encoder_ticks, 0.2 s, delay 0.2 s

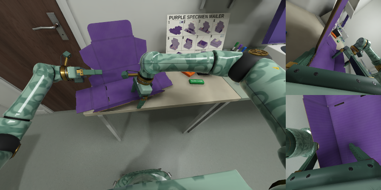R joints 101 25 -95 99 115 -78 -8, 502 -9 20, -4 33 -94, 98 22 3, 99. L joints 57 38 -29 81 142 -81 -6, 611 158 114, 16 -97 -20, -75 -25 61, 110. Torso joints 197. Base. Head -7 52. Camera 204 -9 422, 61 -7 -79, -12 -99 0
3196,2330,966,3173,3361,1162,1952,99,2693,2476,1718,2969,3664,1127,1975,110,197,0,0,2048,1970,2640

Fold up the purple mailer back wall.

3186,2322,962,3150,3378,1155,1940,100,2557,2542,1776,3176,3648,1192,1932,110,196,0,0,2048,1971,2640
